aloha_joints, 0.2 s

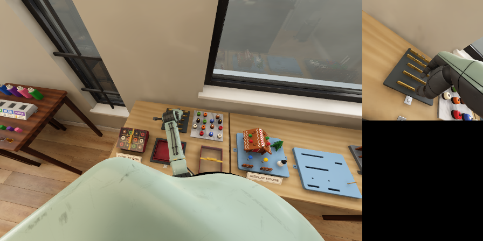R joints -55 14 85 -17 -67 28, 449 469 62, -1 -1 -100, 87 49 -1, 17, tips 20 30 149, 21 79 150, 8 53 89, -14 48 80. Torso joints 747. Base. Head 44 56. Camera 81 50 915, 40 39 -83, 69 -72 0
[-0.966, 0.250, 1.476, -0.294, -1.163, 0.491, 0.15, 0.020, 0.030, 0.149, 0.021, 0.079, 0.150, 0.008, 0.053, 0.089, -0.014, 0.048, 0.080, 0.747, 0.000, 0.000, 0.000, 0.767, 0.979]

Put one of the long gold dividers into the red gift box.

[-0.947, 0.328, 1.360, -0.301, -1.117, 0.505, 0.07, 0.020, 0.037, 0.149, 0.021, 0.075, 0.150, 0.008, 0.053, 0.089, -0.014, 0.048, 0.080, 0.747, 0.000, 0.000, 0.000, 0.764, 0.979]
